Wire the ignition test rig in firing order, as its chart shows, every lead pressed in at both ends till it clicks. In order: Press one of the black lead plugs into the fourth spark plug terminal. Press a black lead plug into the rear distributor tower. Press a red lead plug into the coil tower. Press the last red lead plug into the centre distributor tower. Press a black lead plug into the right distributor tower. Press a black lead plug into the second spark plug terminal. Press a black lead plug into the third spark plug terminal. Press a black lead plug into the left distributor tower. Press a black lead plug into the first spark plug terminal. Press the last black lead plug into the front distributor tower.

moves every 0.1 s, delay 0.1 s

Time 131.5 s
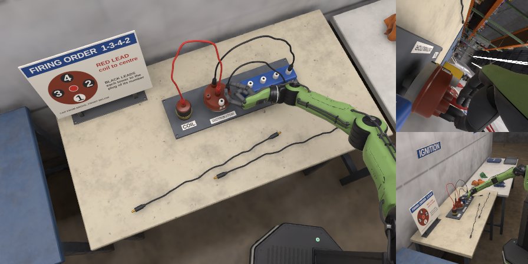C571 R529779385419506558441495419022t512528624i522564625m508566626r490542558e626742331

R506492478503488490500i502501500m499500500r500499505
R495489472501490489500t501501500r500499505
R476489472496500490500
R461489475492512493500
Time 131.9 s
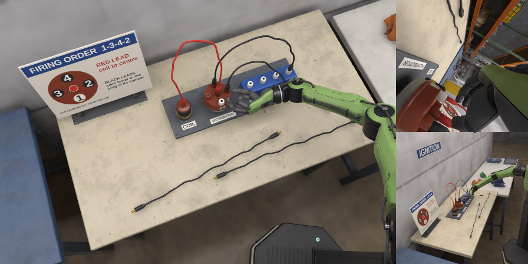C571 R529776375413516547453505412024t515527624i524566625m507566626r490541565e632732335

R457490480488520498500
R462491483485522502500
R467492483483522504500
R470492480481521504500
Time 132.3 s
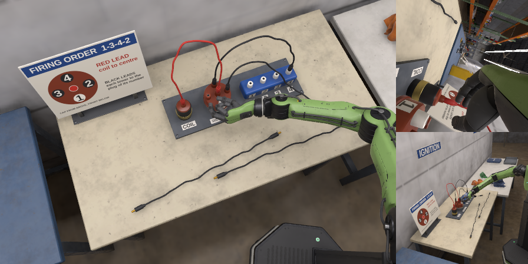C571 R513773368428528564432492427023t515527624i524566625m507566626r490541566e630735334

R476492472479520503500
R483492464479519501500
R492491457478518499500
R500491454478517498500
